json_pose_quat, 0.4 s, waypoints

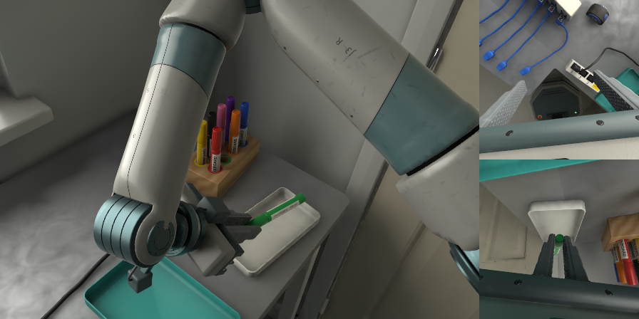R 276 -476 69, -65 -41 -64, 42 -89 15, 16. L 626 -123 295, 0 0 -100, 0 -100 0, 128. Camera 422 -74 611, -21 -70 -68, -97 21 8
{"right": {"position": [0.276, -0.476, 0.069], "rotation": [0.158, 0.889, 0.167, -0.395], "gripper": 0.016}, "left": {"position": [0.626, -0.123, 0.295], "rotation": [0.001, -1.000, 0.000, 0.001], "gripper": 0.128}}

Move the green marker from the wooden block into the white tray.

{"right": {"position": [0.276, -0.475, 0.053], "rotation": [0.121, 0.868, 0.245, -0.414], "gripper": 0.000}, "left": {"position": [0.627, -0.123, 0.295], "rotation": [0.000, -1.000, -0.001, 0.000]}}
